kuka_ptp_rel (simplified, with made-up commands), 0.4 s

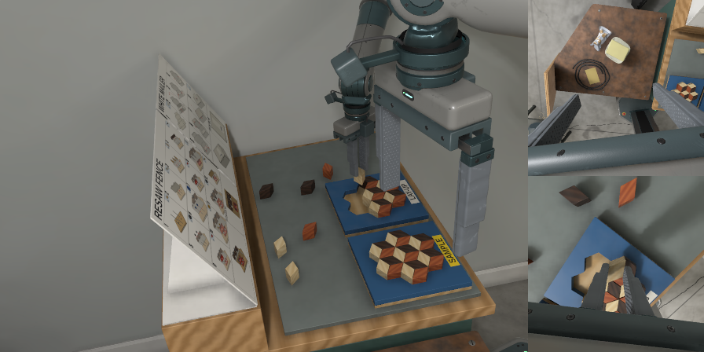R joints 52 89 -90 126 -115 60 -60, 335 -494 98, 0 0 -100, -97 -24 0, 26. L joints 120 31 -102 82 -65 98 -130, 647 198 549, 0 0 -100, 0 -100 0, 128. Torso joints 925. Base. Camera 965 610 955, -26 -79 -56, -91 39 -13

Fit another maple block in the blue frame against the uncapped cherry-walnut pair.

R: PTP_REL {A1 -0.13, A2 -0.18, A3 -0.01, A4 -0.05, A5 -0.17, A6 -0.02, A7 0.19}
R: GRIP(13.9)
L: PTP_REL {A1 -0.03, A2 0.00, A3 -0.01, A4 -0.08, A5 -0.02, A6 0.01, A7 -0.07}
